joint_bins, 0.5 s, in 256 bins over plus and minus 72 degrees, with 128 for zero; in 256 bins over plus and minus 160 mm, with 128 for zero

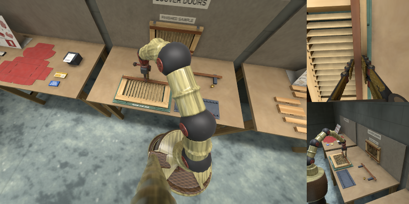R joints -34 33 21 76 0 49 124, 588 377 74, 0 0 -100, 100 0 0, 25. Torso joints 271. Base. Head 11 66. Camera 37 208 850, 40 7 -92, 19 -98 0

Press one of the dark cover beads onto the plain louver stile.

128 130 129 127 128 126 128 0 128 128 128 128 128 128
